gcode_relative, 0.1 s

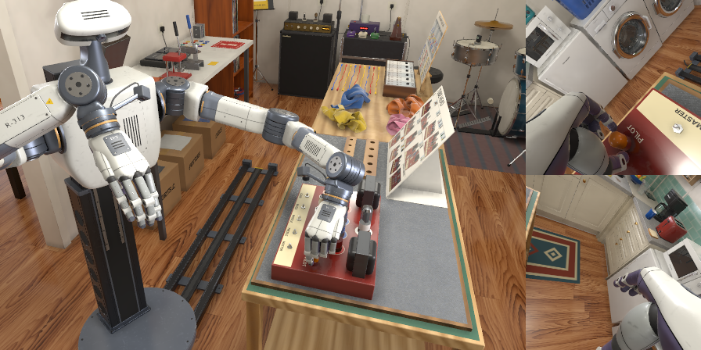R 524 -166 336, 0 0 -100, 100 0 0, 96, tips 15 -12 123, 21 106 124, 4 106 125, -13 107 122, -28 104 102. L 679 193 90, 2 -2 -100, -26 97 -2, 18, tips 15 -24 124, 15 -70 126, 6 -43 74, -10 -40 66, -21 -39 59. Base. Camera 1146 -461 788, -61 61 -51, 70 71 2

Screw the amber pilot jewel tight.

T2 G91 G1 X-0.2 Y0.3 Z0.3 A-0.2 B0.3 C9.3 S17.8
